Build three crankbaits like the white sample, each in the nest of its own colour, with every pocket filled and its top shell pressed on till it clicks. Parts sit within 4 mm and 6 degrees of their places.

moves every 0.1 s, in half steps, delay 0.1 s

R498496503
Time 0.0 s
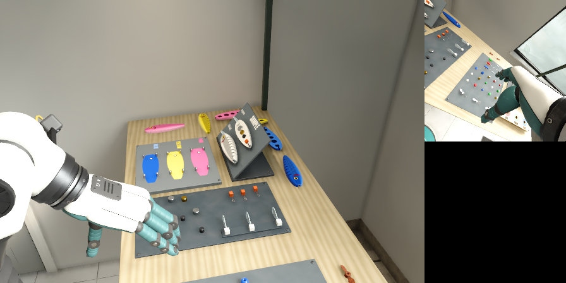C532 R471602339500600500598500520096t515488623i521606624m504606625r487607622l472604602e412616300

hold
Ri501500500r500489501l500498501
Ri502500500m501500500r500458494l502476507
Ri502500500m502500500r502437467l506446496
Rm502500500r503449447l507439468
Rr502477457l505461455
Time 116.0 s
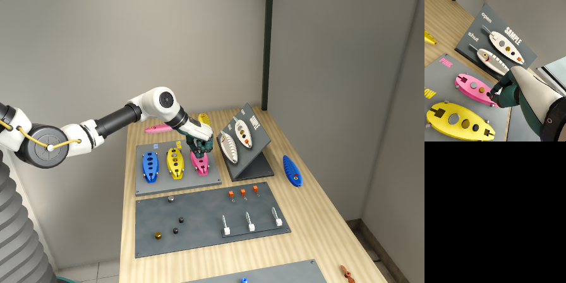C532 R489651469500600499598500518000t515539624i517550625m506544568r490541561l479541555e403604413

hold
R497496500500498500500i500499499
Rt500504499m500499501l500499501
Ri500500499m500499502r500500501
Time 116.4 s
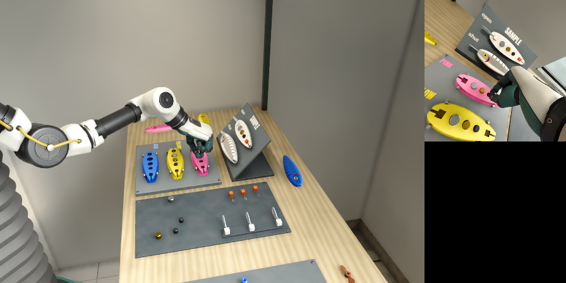C532 R489652469500600500598500519000t515538624i518549625m506544568r490541561l479541555e403604413

Rt500504499i500501500
Rr500500502l501500501
R497496498m500500501
Rt500504498
R497496498m500500501l500500501
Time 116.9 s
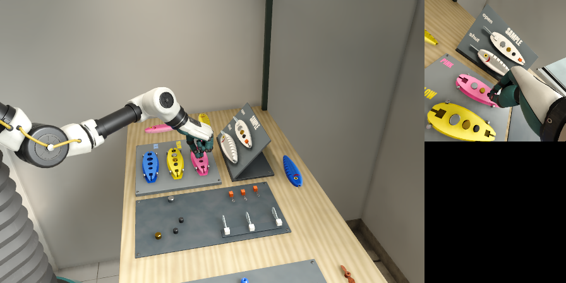C532 R489652469500600500598500519000t514538625i517549625m506543570r490541563l479540557e403604413

hold
Rt500505498i500500499m500501500l500500499
Rm500500499r500500499
Rm500500498r500500498
R494490485t500503499i500502500m500500499r500500499
R488482460t500496500i499510502m500500501r500500501l500500501
R483482428500502500500t500489500i498518502m500500504r500500502l501499503
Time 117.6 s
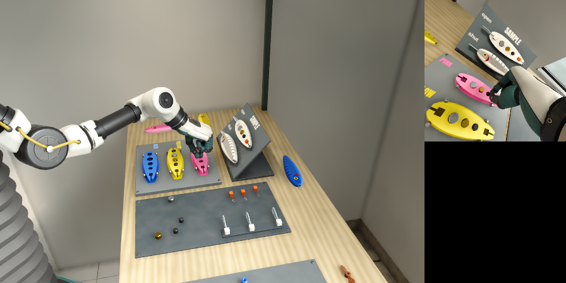C532 R489651468500600500598500519000t514537624i518549625m506544569r490541562l478540556e403604412

R481488403t500488500i497522502m500500505r500500502
R476494386i499513499r500500502l500500502
R476496383t500496500r500500502l500500501
R474496382t501500500i500501499l500500501
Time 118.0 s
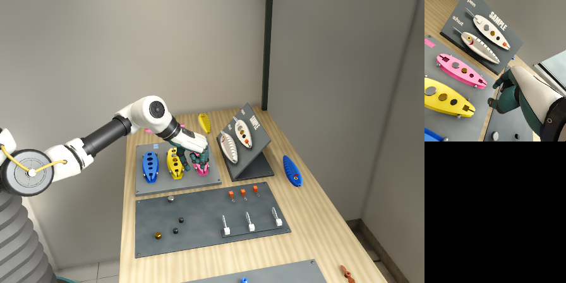C532 R485649445500600500598500518016t514525624i516568626m506544575r490541565l479539559e402606384

R476496383i499501500
R476496383500500500500
R476496386
R477496397
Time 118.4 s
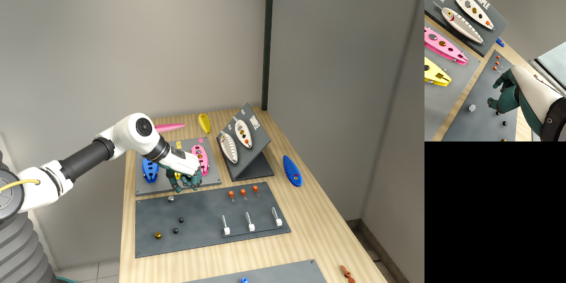C532 R481649424501600500598499518015t515526624i515569626m506544575r490541566l479539560e404598361

R481496418t500501501
R487498449
R493498477t500501500
hold
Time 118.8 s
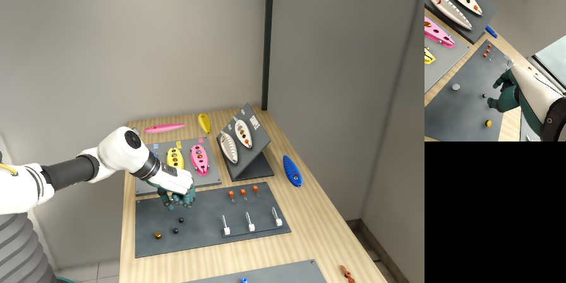C532 R478649409500600500598500518015t515527625i515569626m506544575r490541566l479539560e411575341

hold
hold
hold
hold
R500498503
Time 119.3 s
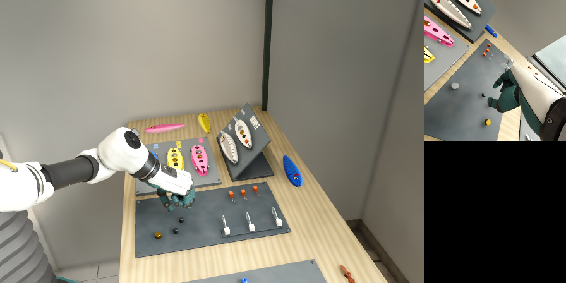C532 R478649409500600500598500518014t515527624i515569626m506544575r490541566l479539560e412573340

hold
R499500504
hold
R499498502
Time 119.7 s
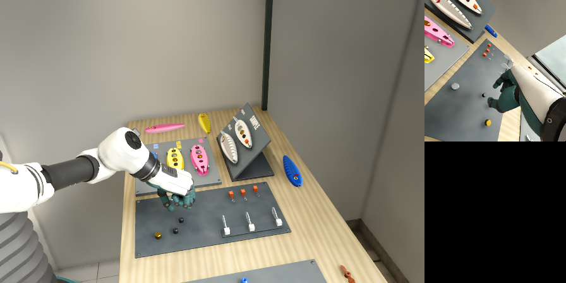C532 R478649409500600500598500518014t515527624i515569626m506544575r490541566l479539560e412574340

hold
R499500502
R500516503
R502532504
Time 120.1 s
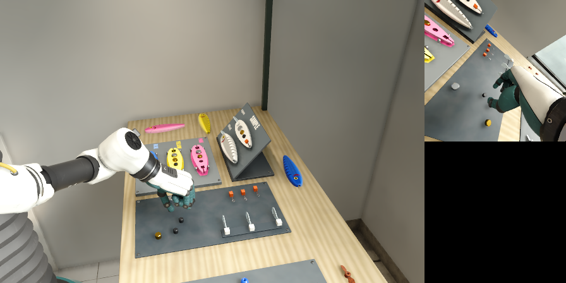C532 R478650409500600500598500518014t515527624i515569626m506544575r490541566l479539560e411575340

R499538507
R499534507
R499528504
R499522502
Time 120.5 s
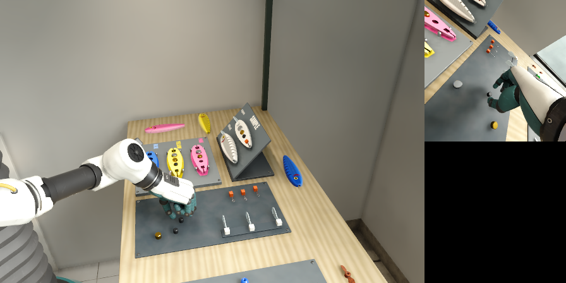C532 R478657410500600500598500518014t515527624i515569626m506544575r490541566l479539560e405586344

hold
R500502503
hold
hold
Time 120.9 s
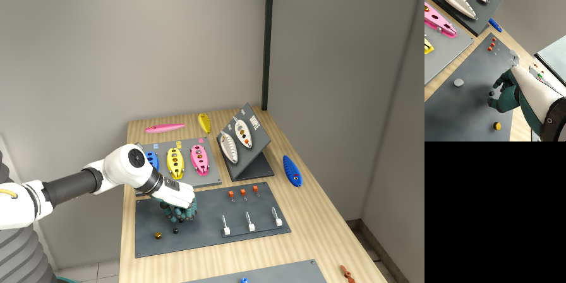C532 R479660410500600500598500518014t515527624i515569626m506544575r490541566l479539560e403590347

hold
Rt500504500i500495500
hold
Ri501495500
Rt500503500i501495500
Rt500503500i501495500
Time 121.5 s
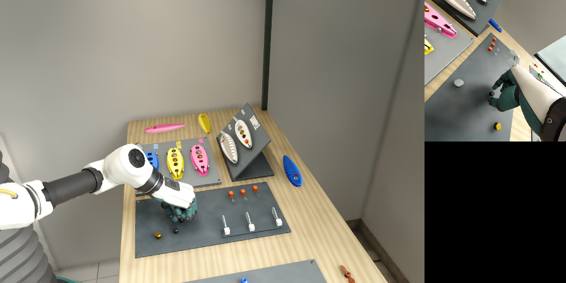C532 R479660410500600500598500518008t515531624i515564626m506544575r490541566l479539560e403590347

Rt500503500i500495500
Rt500503500i500495500
Rt499503500i500495500
Rt499500500i500497499
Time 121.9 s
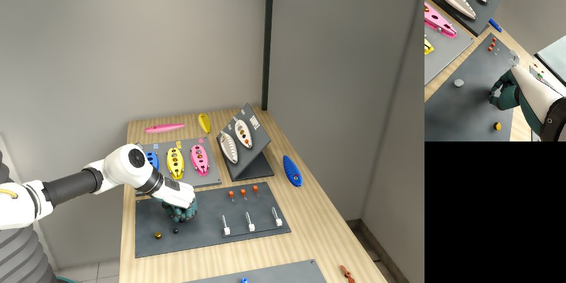C532 R479660410500600500598500518002t515534624i516559626m506544575r490541566l479539560e403590347

Rt500504499i501494498m500500499l500500499
Rt501507498i501492497m500500497r500500497l501500497
hold
R499488502t501508498i501492498m500500497r500500497
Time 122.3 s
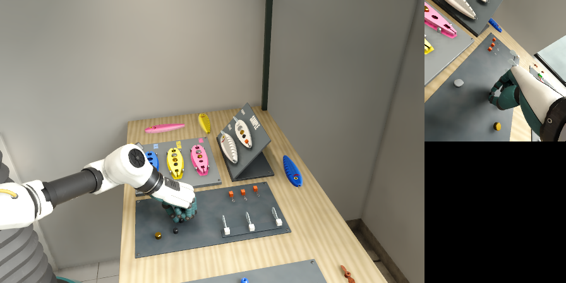C532 R479660410500600500598500518002t515534624i516557626m506544573r490541565l479539559e403589347

R499474502m500500497r500500497l500500497
R501456511m500500497
R503444528m500500497r500500497
R511450557m500500497r500501497l500501498
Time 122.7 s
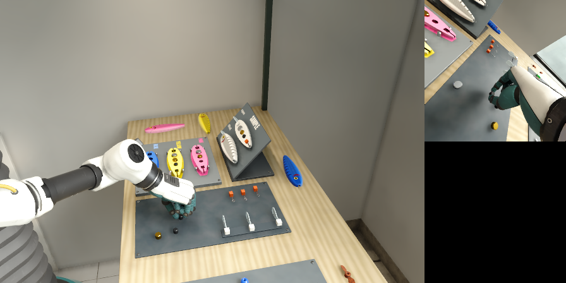C532 R479654411500600500598500518001t515534624i516556626m506544569r490541561l479539555e407585345

R517468588
R519490610m500500497
R521498621
R522498623m500501498r499501499l500501499
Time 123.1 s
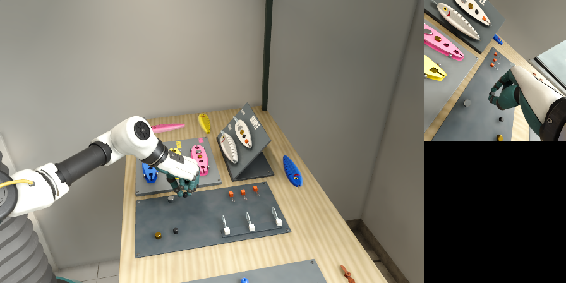C532 R482649425500600500598500518001t515534624i516556626m506544566r490541558l479540553e405597359

R522498623
R522498620
R522496620
R519498610
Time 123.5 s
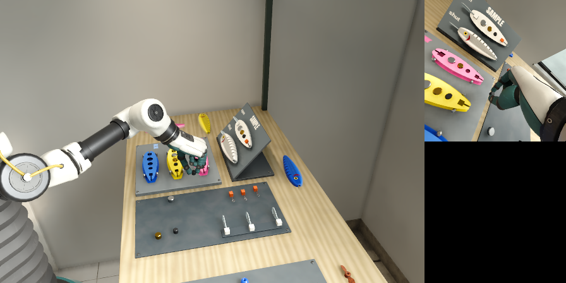C532 R486650450499600500598501518002t515534624i516556626m506545565r490542557l478541552e402607391

R514506591
R509512563
hold
R499498507501498498500
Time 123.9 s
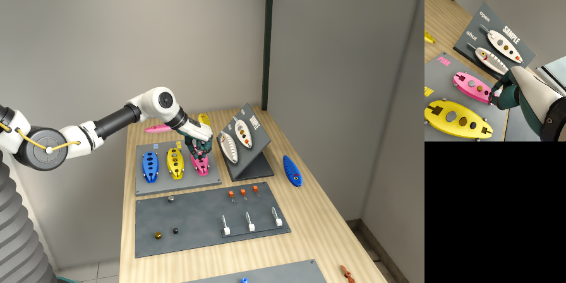C532 R489651469500600499598501518002t515534624i516556626m506545565r490542557l478541552e403604412

R497496498
hold
hold
hold
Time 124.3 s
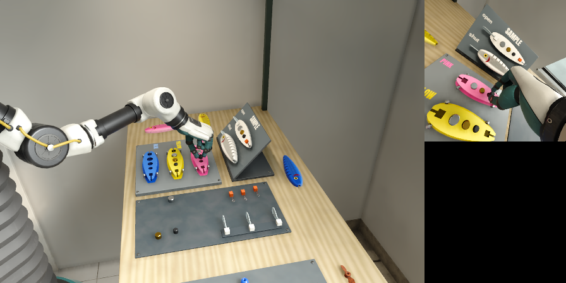C532 R489652470500600500598500519002t515534624i516556626m506545565r490542557l478541552e403604413

hold
hold
R497496498
hold
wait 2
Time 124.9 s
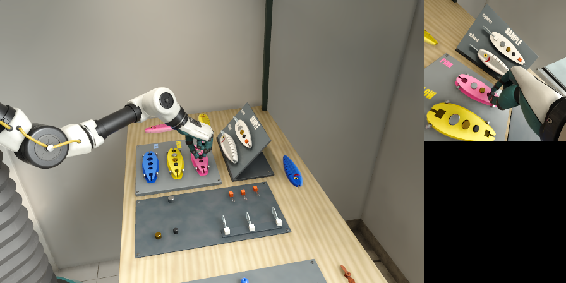C532 R489652469500600500598500519002t515534624i516556626m506545565r490542557l478541552e403604413

R497504500
R497510500500502500500
R497512500
R498508499
R498504499
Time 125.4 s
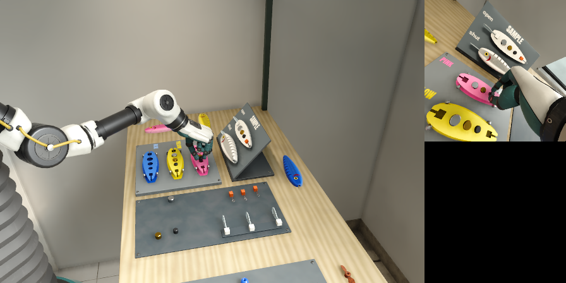C532 R489654469500600500598500518002t515534624i516556626m506545565r490542557l478541552e403604413

hold
hold
Rt502506498i501495498
Rt500502499i500498499
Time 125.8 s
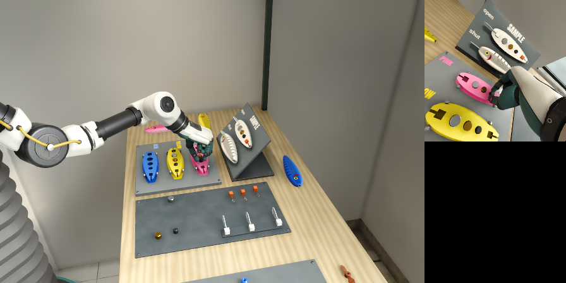C532 R489655469500600500598500518002t515534624i516556626m506545565r490542557l478541552e403604414

Rt500499500i500501500
Rt499497500i499503500
Rt500495500i500505500
Rt500492500i499511499m500500502r500498503l500499503
